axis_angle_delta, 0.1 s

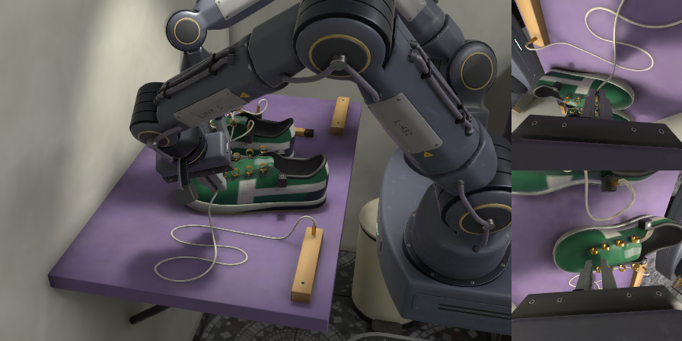R 472 28 101, -29 15 -95, -96 -8 28, 14. L 452 126 98, -18 -53 -82, 95 11 -28, 5. Base. Camera 210 913 645, 18 -82 -54, -98 -22 0

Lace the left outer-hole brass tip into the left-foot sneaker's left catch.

right position: -0.3 1.0 -0.4; rotation: 0.91 0.07 -0.41 0.2
left position: 0.6 -1.4 -1.4; rotation: -0.99 -0.13 0.07 7.6; gripper: 0.0
base: 0.0 0.0 0.0
